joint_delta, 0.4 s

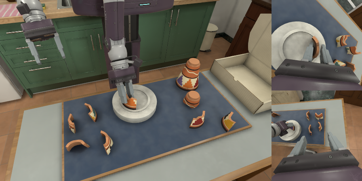R joints 60 17 50 125 113 50 -16, 305 -302 235, 69 22 -70, 30 -95 0, 70. L joints -50 54 43 79 -117 36 19, 414 -52 80, 62 9 -78, 46 -85 27, 26. Torso joints 919. Camera 824 -108 561, -68 15 -72, 20 98 1

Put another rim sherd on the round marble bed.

R498500500500502500500500 L490388503607529480462500
